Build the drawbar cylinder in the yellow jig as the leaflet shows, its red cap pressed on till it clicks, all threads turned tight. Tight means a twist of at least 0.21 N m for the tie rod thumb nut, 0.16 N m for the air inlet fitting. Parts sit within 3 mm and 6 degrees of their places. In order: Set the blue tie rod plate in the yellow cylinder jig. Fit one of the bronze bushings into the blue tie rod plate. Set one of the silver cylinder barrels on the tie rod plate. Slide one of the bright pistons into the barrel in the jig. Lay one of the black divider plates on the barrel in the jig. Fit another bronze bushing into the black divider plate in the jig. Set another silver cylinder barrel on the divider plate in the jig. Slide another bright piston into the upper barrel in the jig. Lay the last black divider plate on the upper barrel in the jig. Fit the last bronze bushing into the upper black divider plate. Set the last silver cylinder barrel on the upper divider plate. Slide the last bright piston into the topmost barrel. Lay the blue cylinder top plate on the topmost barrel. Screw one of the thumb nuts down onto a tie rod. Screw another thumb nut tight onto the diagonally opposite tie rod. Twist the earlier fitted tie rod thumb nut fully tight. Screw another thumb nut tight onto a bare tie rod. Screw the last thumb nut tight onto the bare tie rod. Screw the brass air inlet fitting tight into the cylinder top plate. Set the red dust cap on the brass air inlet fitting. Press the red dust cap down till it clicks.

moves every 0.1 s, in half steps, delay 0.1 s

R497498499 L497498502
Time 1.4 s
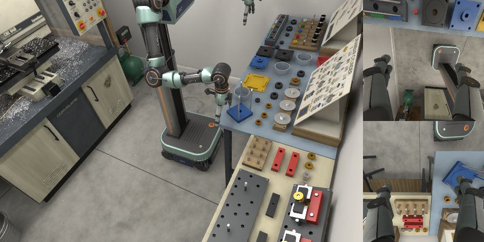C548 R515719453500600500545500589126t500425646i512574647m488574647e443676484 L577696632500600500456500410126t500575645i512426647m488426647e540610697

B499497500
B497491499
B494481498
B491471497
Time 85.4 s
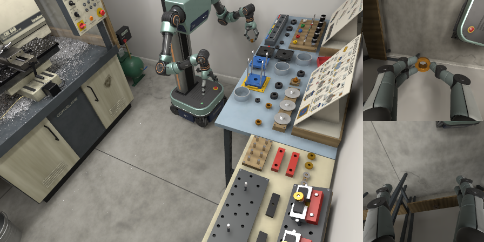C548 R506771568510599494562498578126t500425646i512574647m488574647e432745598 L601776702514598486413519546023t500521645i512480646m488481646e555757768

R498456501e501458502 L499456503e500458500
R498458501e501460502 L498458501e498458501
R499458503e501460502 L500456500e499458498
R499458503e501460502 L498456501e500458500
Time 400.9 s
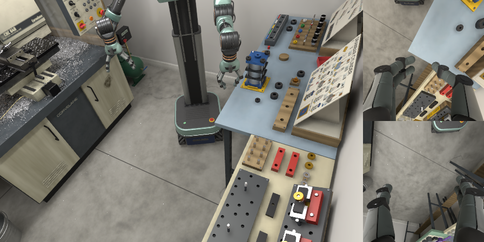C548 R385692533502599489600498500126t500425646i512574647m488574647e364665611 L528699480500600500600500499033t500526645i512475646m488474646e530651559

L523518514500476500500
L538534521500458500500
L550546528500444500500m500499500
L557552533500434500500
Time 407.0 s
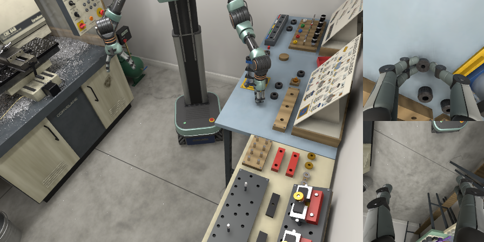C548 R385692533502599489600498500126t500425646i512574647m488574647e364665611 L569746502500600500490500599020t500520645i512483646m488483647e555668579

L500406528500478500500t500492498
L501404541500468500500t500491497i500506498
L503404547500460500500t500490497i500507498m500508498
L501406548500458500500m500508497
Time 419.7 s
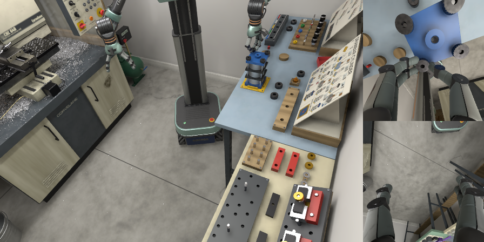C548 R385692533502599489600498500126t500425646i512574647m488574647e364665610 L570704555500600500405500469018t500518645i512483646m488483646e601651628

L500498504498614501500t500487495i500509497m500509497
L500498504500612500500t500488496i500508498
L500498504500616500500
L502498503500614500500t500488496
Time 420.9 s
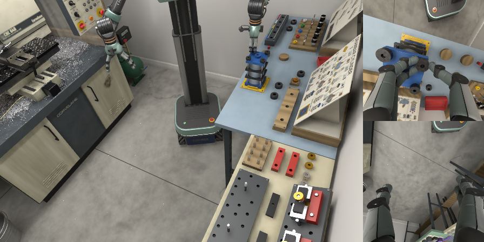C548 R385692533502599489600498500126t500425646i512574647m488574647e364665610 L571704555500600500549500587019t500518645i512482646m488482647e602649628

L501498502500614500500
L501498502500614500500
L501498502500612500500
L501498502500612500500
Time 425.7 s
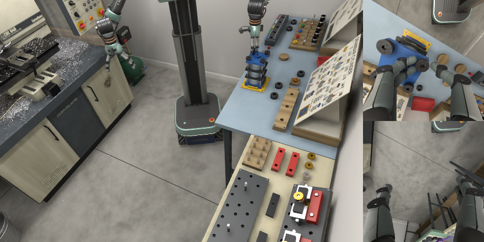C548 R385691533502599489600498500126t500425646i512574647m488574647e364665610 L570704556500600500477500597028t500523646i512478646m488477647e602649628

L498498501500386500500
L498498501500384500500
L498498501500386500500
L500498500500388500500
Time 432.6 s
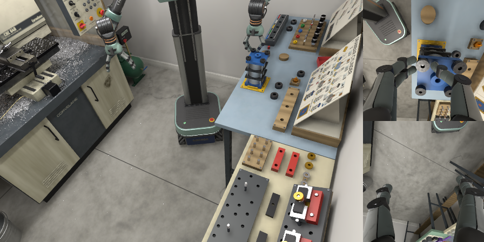C548 R385691533502599489600498500126t500425646i512574647m488574647e364665610 L571704555500600500598500482028t500523646i512478647m488478647e602649628

L500498504500384500500
L499498503500386500500
L499498503500384500500
L498500504500386500500
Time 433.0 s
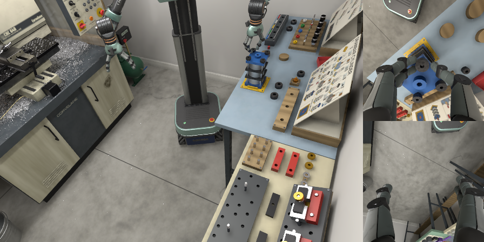C548 R385691533502599489600498500126t500425646i512574647m488574647e364665610 L571704555500600500585500553028t500523646i512478647m488478647e602649628

L498500504500386500500
L498498504500388500500
L499496503500386500500
L499498503500386500500
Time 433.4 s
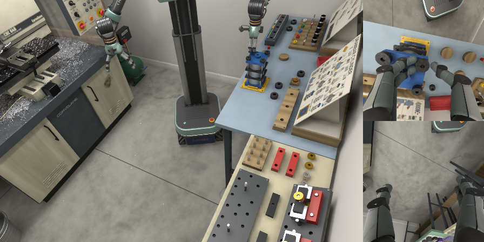C548 R385691533502599489600498500126t500425646i512574647m488574647e364665610 L570704556500600500518500598028t500523646i512478647m488478647e602649628

L498498501500386500500
L498498501500388500500
L499498503499388498500
L499498503499386498500
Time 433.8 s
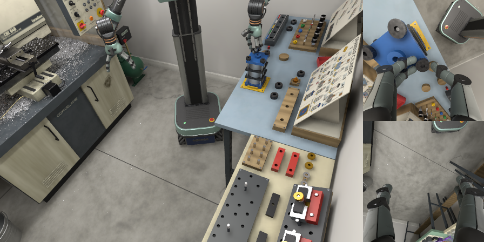C548 R385691533502599489600498500126t500425646i512574647m488574647e364665610 L570704555500600500431500572028t500523646i512478647m488478647e602650628

L498498501500386500500
L498498501498386501500
L500498500498386501500
L500498500500388500500
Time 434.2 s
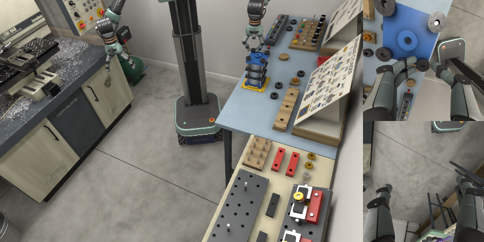C548 R385691533502599489600498500126t500425646i512574647m488574647e364665610 L570704555500600499400500497028t500523646i512478647m488478647e601650628

L500498500500386500500
L501500502500386500500
L501500502500410500500
L501498502500454500500
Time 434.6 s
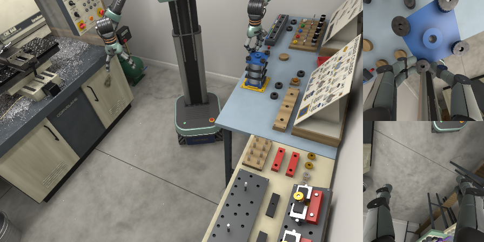C548 R385692533502599489600498500126t500425646i512574647m488574647e364665610 L570704555500600500426500432028t500523646i512478647m488478647e601651628

hold
hold
hold
Lt500499500i500501500m500501500
Lt500491497i500507498m500507498
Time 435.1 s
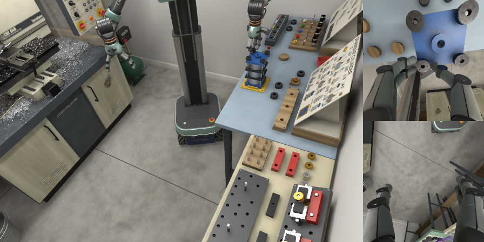C548 R385691533502599489600498500126t500425646i512574647m488574647e364665610 L570704555500600500434500425026t500522645i512479646m488479647e601651628

Lt500497500i500503500m500504500
Lt500493498i500505499m500506499
Lt500481492i500513495m500514495
Lt500471484i500522490m500523489
L499498503500524500500t500473486i500519492m500521491
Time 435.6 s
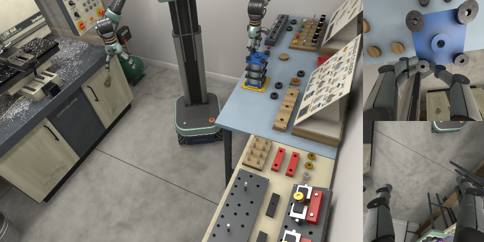C548 R385692533502599489600498500126t500425646i512574647m488574647e364665610 L570704554500600500434500425017t500518644i512484645m488483646e601652628

L499498505500570500500t500474488
L499498505500602500500t500475488i500518493
L499498505500612500500
L499498505500614500500t500476488i500517493m500520492
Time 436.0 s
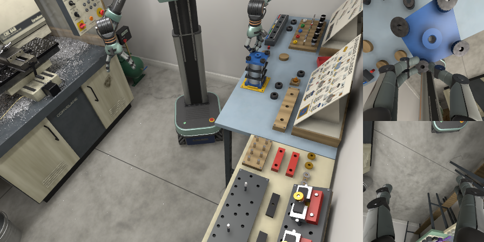C548 R385692533502599489600498500126t500425646i512574647m488574647e364665610 L570704555500600500402500478017t500518644i512484645m488483646e600652628

L500498507500616500500
L501498506500616500500
L501498506500614500500t500477489m500519492
L501498506500614500500
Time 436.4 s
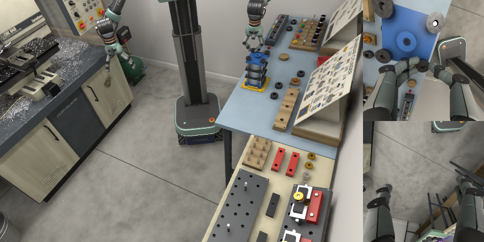C548 R385692533502599489600498500126t500425646i512574647m488574647e364665610 L570704555500600500413500550017t500518644i512484645m488483646e601651628

L503498505500614500500
L503498505500616500500
L502498503500612500500
L504498502500614500500
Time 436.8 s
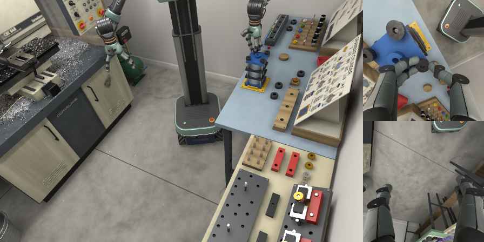C548 R385692533502599489600498500126t500425646i512574647m488574647e364665610 L570704555500600499478501598017t500518644i512484645m488483646e602650629

L504498502500616500500i500516494
L504498502500614500500
L503498501500614500500
L503498501500614500500
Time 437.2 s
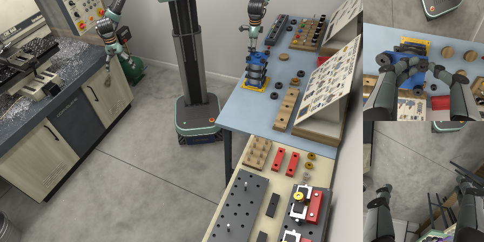C548 R385692533502599489600498500126t500425646i512574647m488574647e364665610 L570704555500600500559500581017t500518644i512484645m488483646e602649629

L502498499500612500500m500519493
L502498499499616498500t500478490
L500498500499612498500
L500498500500614500500
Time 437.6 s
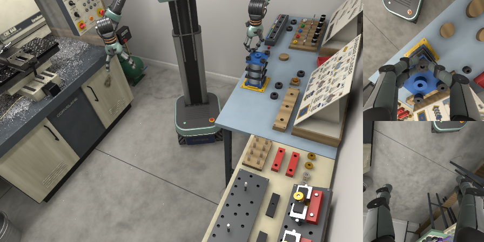C548 R385691533502599488600498500126t500425646i512574647m488574647e364665610 L571704555500600500599500512017t500518644i512484645m488482646e602650629

L500498500500614500500
L498498501500614500500
L498498501499614498500
L498498501499616498500t500479491i500515495m500518493
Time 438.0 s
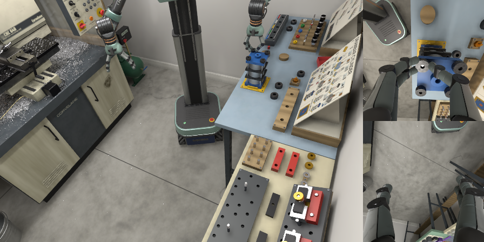C548 R385691533502599489600498500126t500425646i512574647m488574647e364665610 L571705555500600500575500434017t500518644i512484645m488483646e601650628

L497498502500614500500
L497498502500612500500
L497498502500614500500t500480491i500514495m500517494
L497498502500592500500t500483493i500512496m500514495
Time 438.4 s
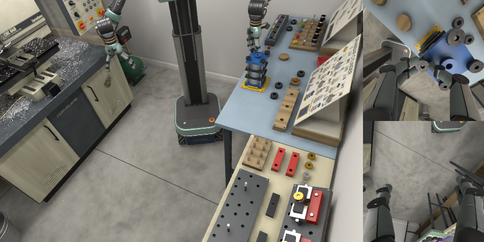C548 R385691533502599489600498500126t500425646i512574647m488574647e364665610 L570704555500600500502500400017t500518644i512484646m488483646e601652628

L498498504500546500500i500511496
Lt500482492i500512495m500515494
Lt500484494i500510496m500513495
hold
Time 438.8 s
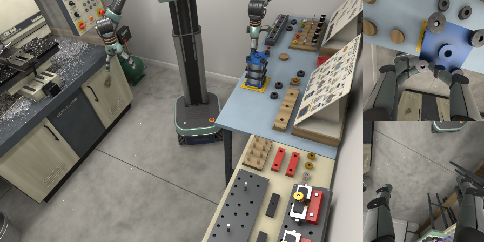C548 R385691533502599489600498500126t500425646i512574647m488574647e364665610 L570704555500600500472500404019t500519645i512483646m488482646e600652628

Lt500491497i500506498m500507498
Lt500500499i500501500m500501500
Lt500501500i500499500m500499500
Lt500502500i500497500m500497500
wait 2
L501498502500476500500
L501498502500434500500
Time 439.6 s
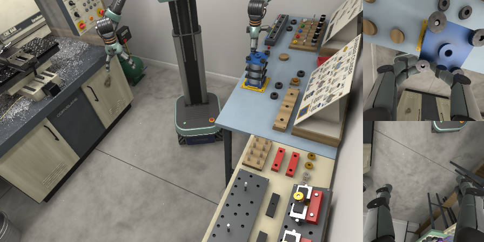C548 R385692533502599489600498500126t500425646i512574647m488574647e364665610 L570704555500600500478500402025t500521645i512480646m488479646e600652628

L501498502500402500500
L501498502500390500500t500501500i500498500m500499500
L502498503500388500500
L502498503499388498500
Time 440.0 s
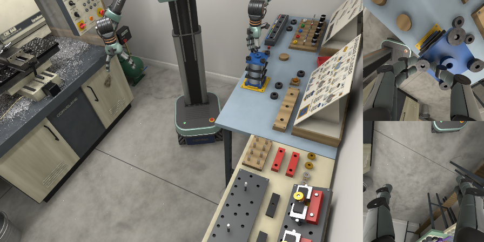C548 R385691533502599489600498500126t500425646i512574647m488574647e364665610 L570704555500600500552500414026t500522645i512479646m488479646e601651628

L502498503499390498500
L500498504498388501500t500501500
L500498504498388501500
L500498504500388500500
